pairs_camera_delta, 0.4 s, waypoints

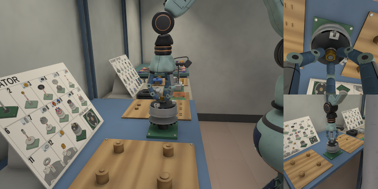R 77 4 738, 2 96 28, -46 26 -85, 28, tips 0 -22 147, 19 11 147, -19 11 147. Base. Camera 342, -4 -96 -27

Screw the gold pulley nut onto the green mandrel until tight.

position x=+0 y=+0 z=+0 rotation rx=-1.1 ry=-47.9 rz=-14.0 grip=+1 index index_x=+1 index_y=+1 index_z=+0 middle middle_x=+0 middle_y=+0 middle_z=+0
